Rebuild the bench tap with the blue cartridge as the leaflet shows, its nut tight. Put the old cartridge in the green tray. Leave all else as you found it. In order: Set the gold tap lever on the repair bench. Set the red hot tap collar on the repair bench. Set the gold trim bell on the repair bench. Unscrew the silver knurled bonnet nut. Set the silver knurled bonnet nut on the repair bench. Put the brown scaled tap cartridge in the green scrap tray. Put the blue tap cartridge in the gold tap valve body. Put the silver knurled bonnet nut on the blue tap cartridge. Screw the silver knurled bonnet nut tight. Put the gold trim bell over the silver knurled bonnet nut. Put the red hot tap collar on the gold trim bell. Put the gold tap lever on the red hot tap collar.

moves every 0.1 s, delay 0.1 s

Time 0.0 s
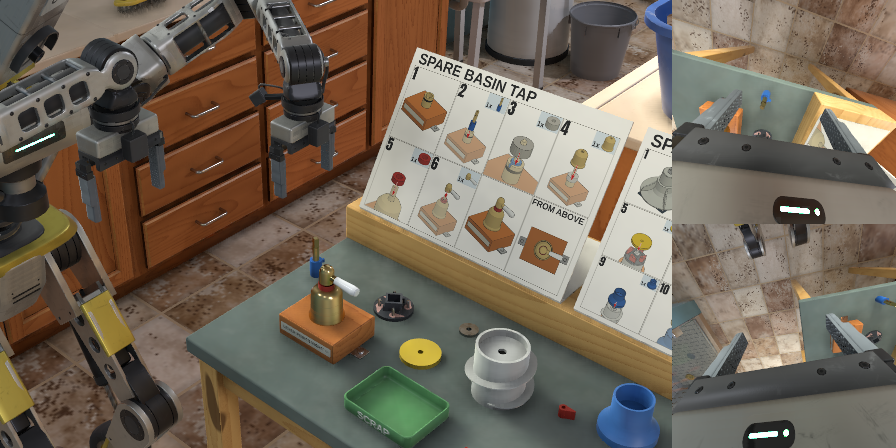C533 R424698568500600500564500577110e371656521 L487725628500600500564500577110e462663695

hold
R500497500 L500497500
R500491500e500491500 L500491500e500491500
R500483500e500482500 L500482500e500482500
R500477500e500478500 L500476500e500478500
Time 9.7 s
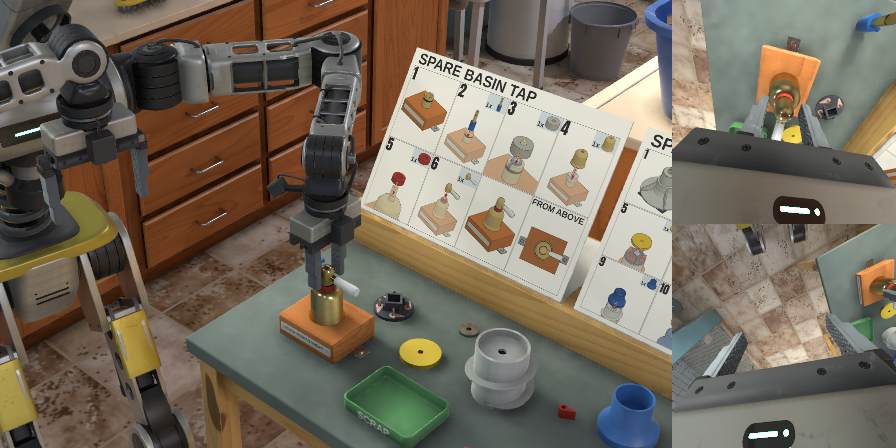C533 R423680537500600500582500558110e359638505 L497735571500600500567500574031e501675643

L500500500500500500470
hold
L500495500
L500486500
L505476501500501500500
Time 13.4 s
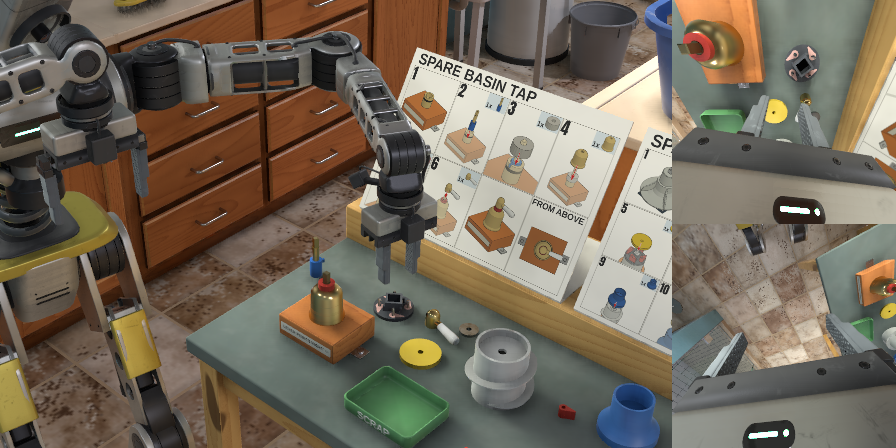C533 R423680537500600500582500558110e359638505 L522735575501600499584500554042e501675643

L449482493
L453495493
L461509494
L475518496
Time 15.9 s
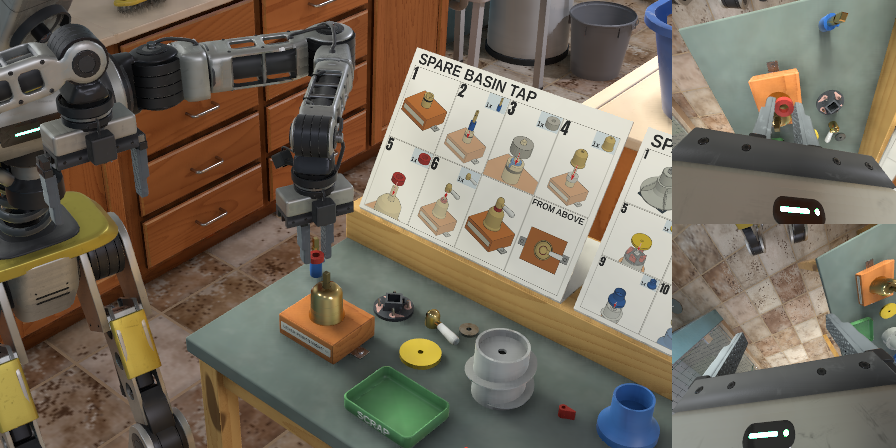C533 R423680537500600500582500558110e359638505 L492734583500600500591500541025e498675653

L488549526500506501500
L493546517500506500500
L497538509500505500500
L499528503500503500500
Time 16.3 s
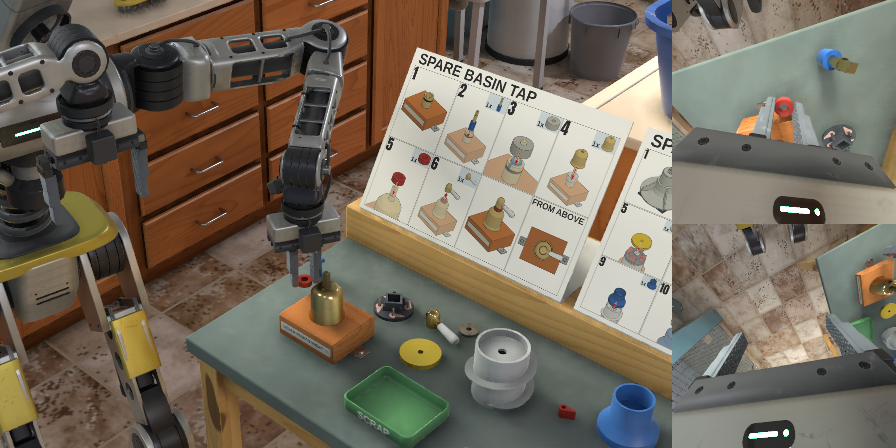C533 R423680537500600500582500558110e359638505 L487756594500600500595500531025e494679662

L499518500
L500511500
L500505500
L500502500
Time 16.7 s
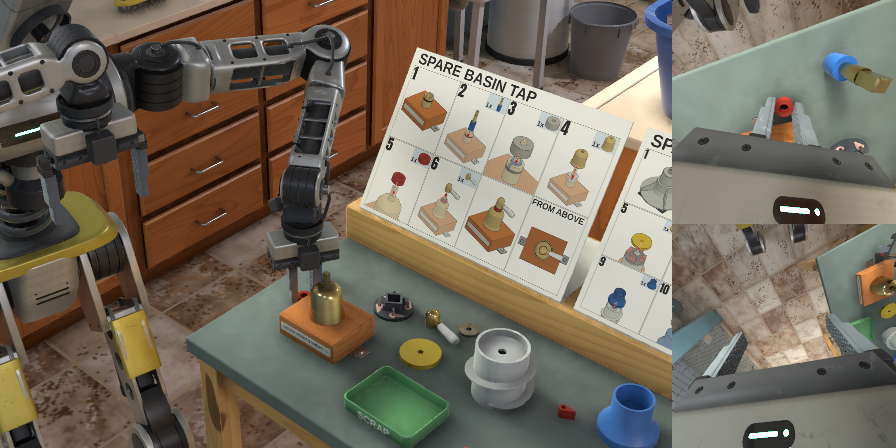C533 R423680537500600500582500558110e359638505 L487762594500600500595500531025e495680660

hold
hold
L500500500500500500540
L500500500500500500540
L500500500500500500525
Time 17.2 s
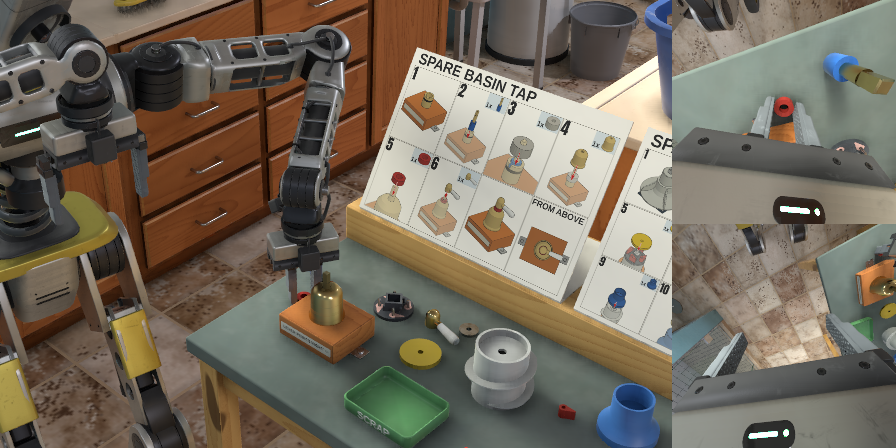C533 R423680537500600500582500558110e359638505 L487762594500600500595500531059e495680660

hold
L500496500
L500488499
L503475494
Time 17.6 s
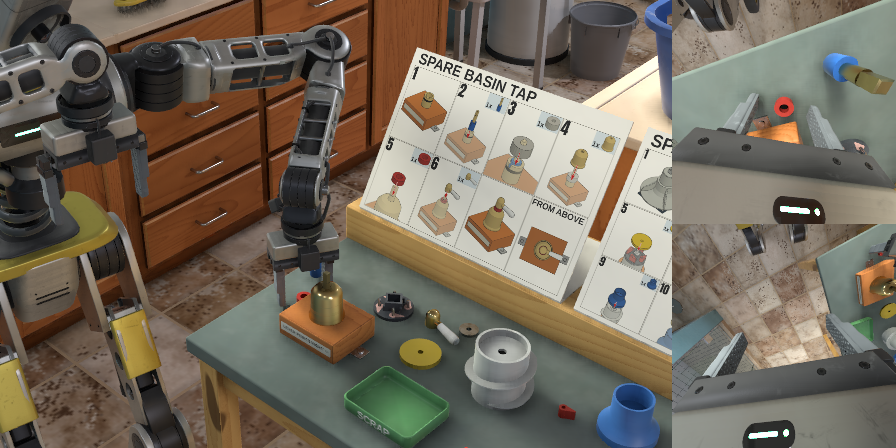C533 R423680537500600500582500558110e359638505 L487762594500600500595500531068e495680661

L506463487
L510457477
Re500500500 L514458467e511491474
L516465463e512490467
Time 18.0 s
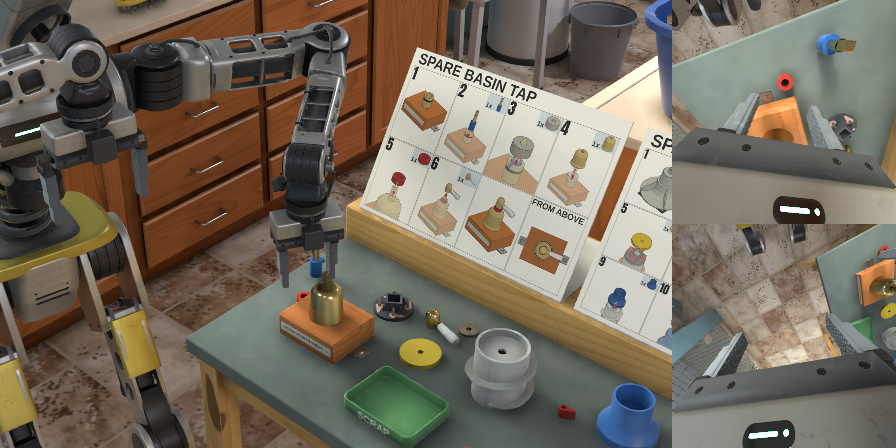C533 R423680537500600500582500558110e359638505 L491744586500600500595500531068e497677655

L516475463e510493465
L512492470e507497471
L507510483
L504521494
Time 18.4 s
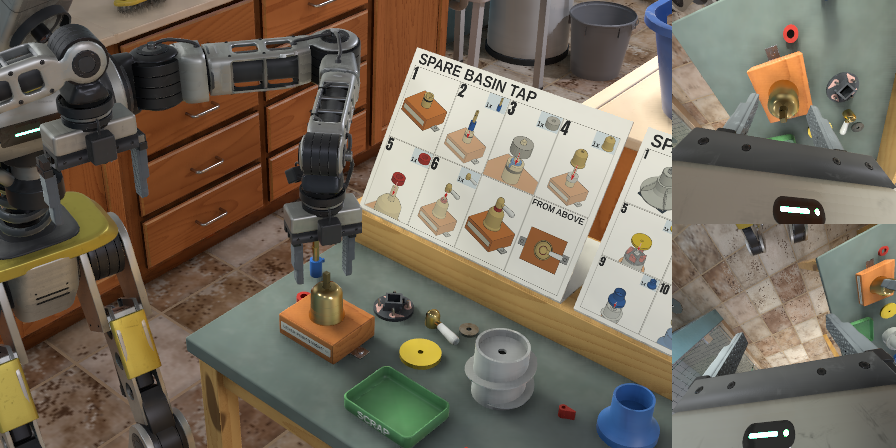C533 R423680537500600500582500558110e359639505 L497737572500600500595500531068e501675643

L501524499
L500521500
L500516500
L500510500
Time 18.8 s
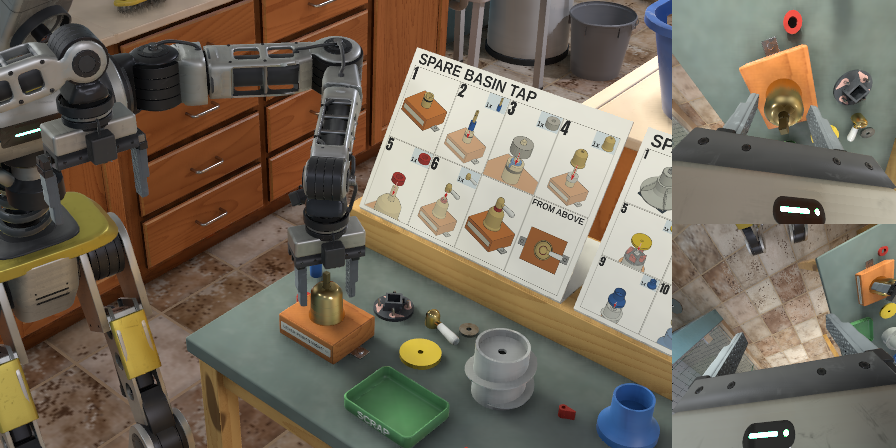C533 R423680537500600500582500558110e359639505 L497746571500600500595500531068e501678642

L500505500
hold
hold
hold
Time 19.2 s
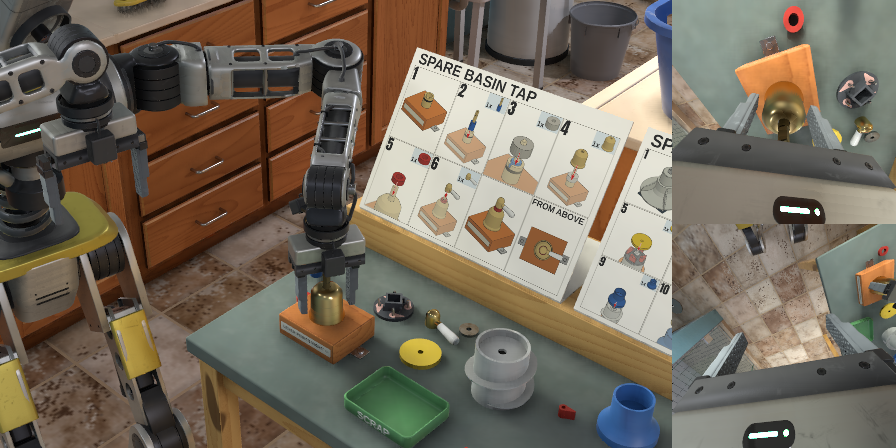C533 R423680537500600500582500558110e359639505 L497748571500600500595500531068e501678642

L500500500500500500460
L500500500500500500460
L500500500500500500460
L500500500500500500490
L500495500500499500490
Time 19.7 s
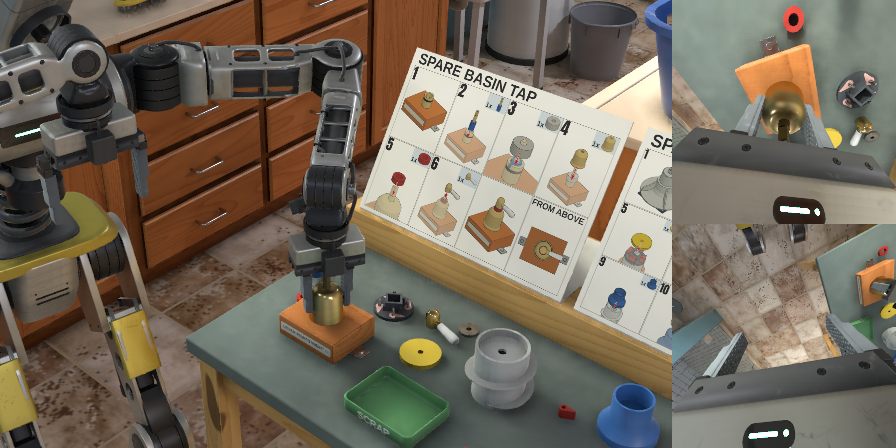C533 R423680537500600500582500558110e359639505 L497748571500600500595500531051e501678642

L500487500500497500490
L500475500500494500500
L500463500500493500500
L500458500500492500500
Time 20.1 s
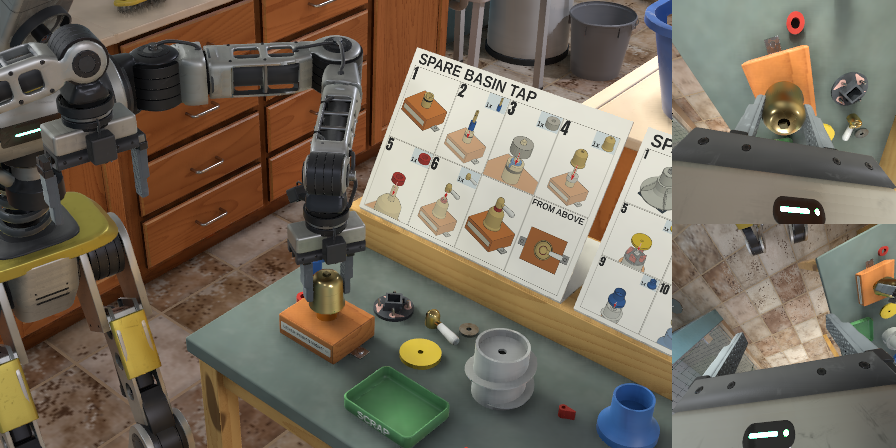C533 R423680537500600500582500558110e359639505 L497738571500600500593500538051e501676643

L500458500500491500500
L502467505500490500500e499490504
L505480513500490500500e497494511
L510498525500490500500e494501524
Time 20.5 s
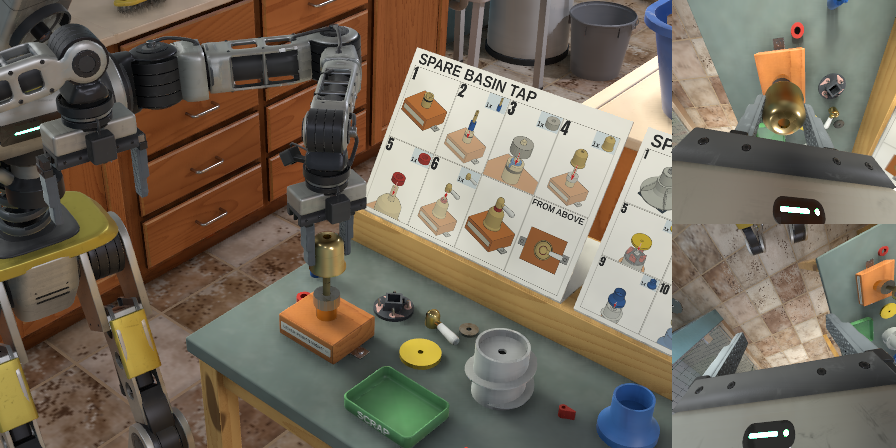C533 R423680537500600500582500558110e359638504 L498724574500600500586500551051e500672646

L516515539501490500500e489507538
L519527545500490500500
L517537544500490500500
L515543537500490500500
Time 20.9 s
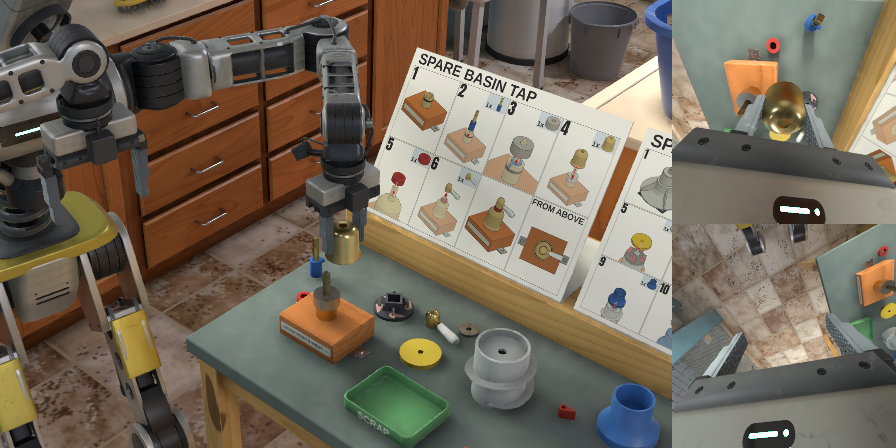C533 R423680537500600500582500558110e359638505 L505735592500600500577500564051e494676663

L511545528500491500500
L508542518500492500500
L504534509500494500500
L501525503500496500500
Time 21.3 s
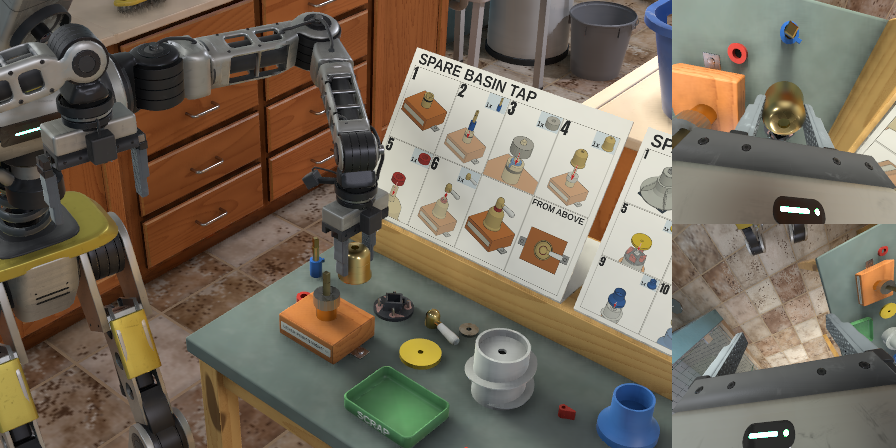C533 R423680537500600500582500558110e359638505 L509753601499600500569501572051e491677668

L500517501
L500510500
L500505500
hold
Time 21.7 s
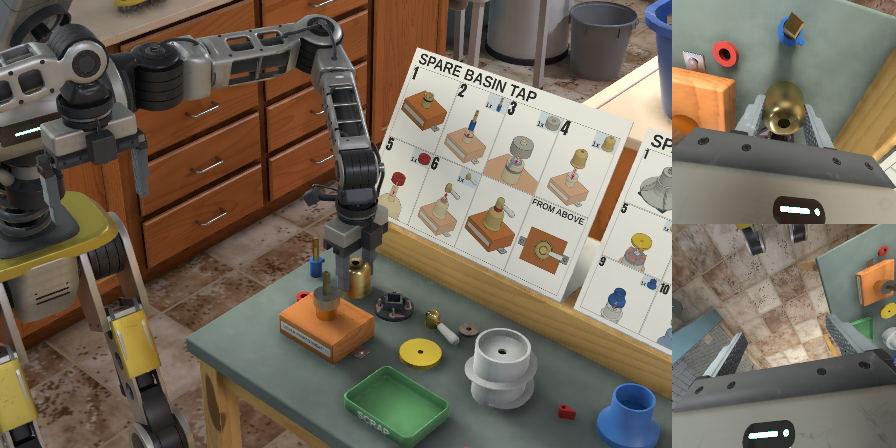C533 R423680537500600500582500558110e359638505 L509758601500600500568500574051e492678666

hold
L500501500500500500514
hold
L500500500
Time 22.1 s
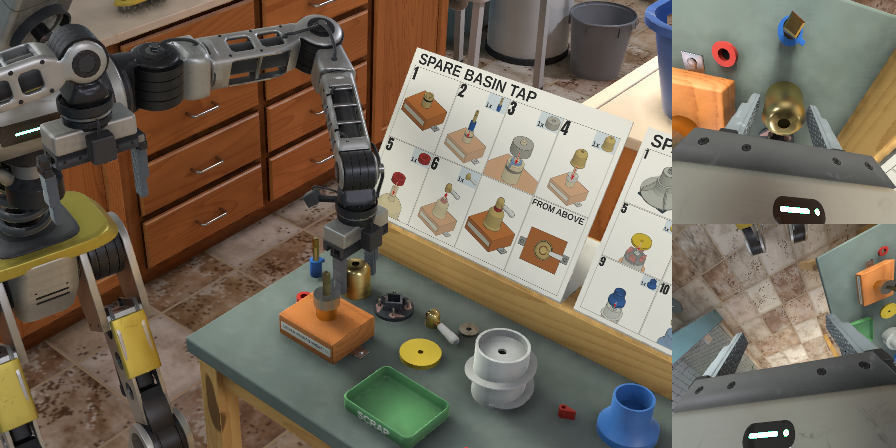C533 R423680537500600500582500558110e359638505 L509759601500600500568500574065e492678666

hold
L500499500500501500500
L500494500500508500500
L500486500500516500500
L500474499500523500500
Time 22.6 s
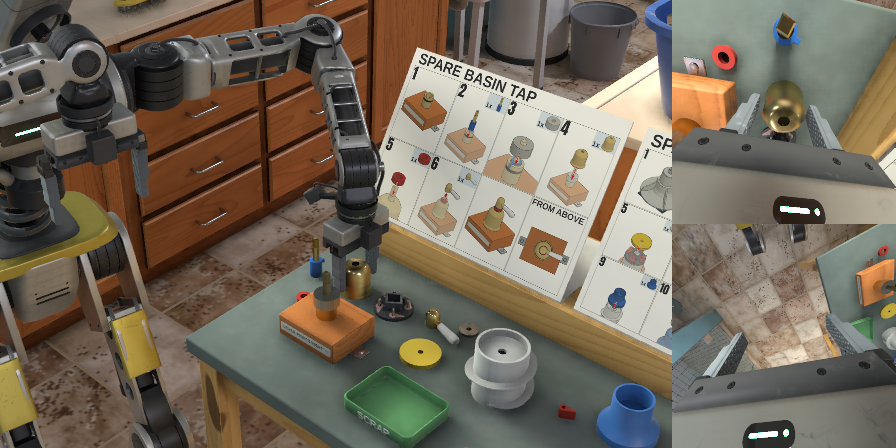C533 R423680537500600500582500558110e359638505 L509755601500600500576500565065e491677667

L498464495500529500500
L493463482500533500500
L487466468500535500500
L483473458500537500500
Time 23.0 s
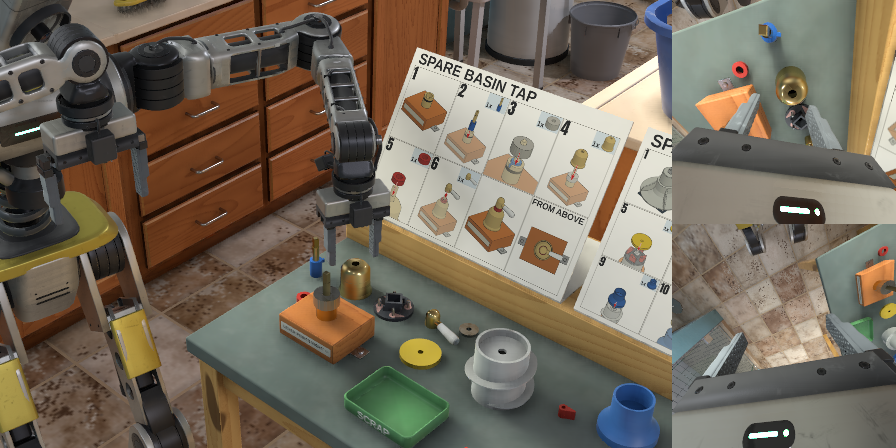C533 R423680537500600500582500558110e359638505 L506740593500600500598500522065e493677664

Re499500500 L481481453500539500500e518494458
L481491454500541500500e516493455
L484500460500542500500e511496459
L490513475500542500500
